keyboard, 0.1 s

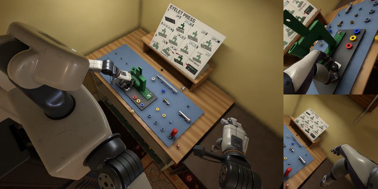R 316 562 171, 16 94 31, 44 -35 83, 96, tips 15 -12 123, 21 106 124, 4 106 125, -13 107 122, -28 104 102. L -65 920 626, -1 100 0, -98 -1 -20, 27, tips 23 -24 124, 22 -70 125, 6 -61 121, -10 -43 56, -22 -42 51. Base. Camera 961, 4 86 52, 100 -5 0

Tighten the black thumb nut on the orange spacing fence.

L> z16 thumb -3 1 0 index 0 2 0 middle 1 -2 0 ring 0 -1 3 little -1 -1 -2
